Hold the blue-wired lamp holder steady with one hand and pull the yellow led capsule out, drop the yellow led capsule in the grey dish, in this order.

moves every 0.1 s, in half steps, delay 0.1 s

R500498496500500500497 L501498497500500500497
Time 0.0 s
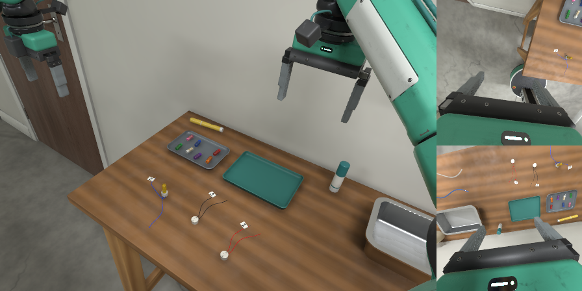C539 R546569365500600500416500555110e564552281 L404585402500600500584500446110e323569379

R494500496499504503500 L506500495501504497500
R482504496497510508495e497498504 L515502490502510495495e504498503
R466510495496516513500e499496503 L528504485503518492500e505492506
R454516494494524519492e500498500 L540508482503526489492e505488506
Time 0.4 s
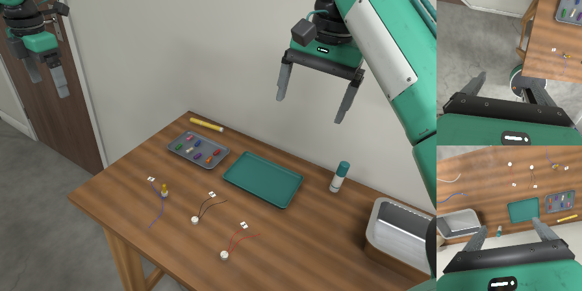C539 R542570364495600498420497560102e564551281 L407586401503600500580498440102e323568379

R443526493494528523500e502500499 L552512478504530487500e511496508
R432534494495530525491e504498494 L561516473506532486491e522508511
R428542496494530523500e505496493 L568520470505532484500e531516516
R428546496492528524492e503502496 L569520469503530485492
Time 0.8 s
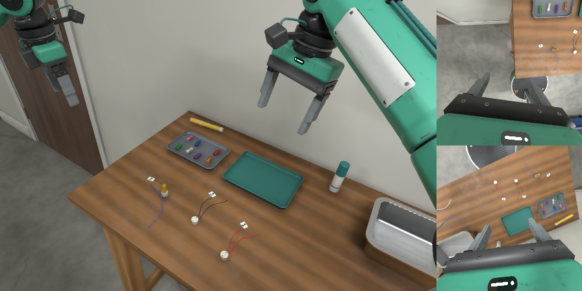C539 R529577364479598497436488576085e565551280 L419589396513599502564493424085e326569381

R431550497493528526500e504522498 L568522470503530485500
R434552498493530526492 L568524470504532487492
R436556499492530524500 L568524470506532486500
R438556498494530523492 L566526471505532484492
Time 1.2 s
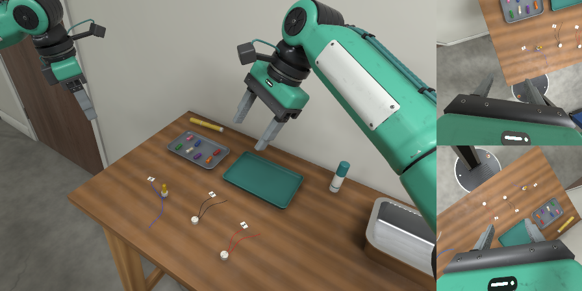C539 R515588364461592498456484588069e566557279 L433595391523597501545490411069e333574384

R441558499495530525500 L564530472505530484500
R444558500493528526492 L563532470503530485492
R445560501493528526500 L563534470503530485500
R445560503494530523492e500550491 L561536471503532485492
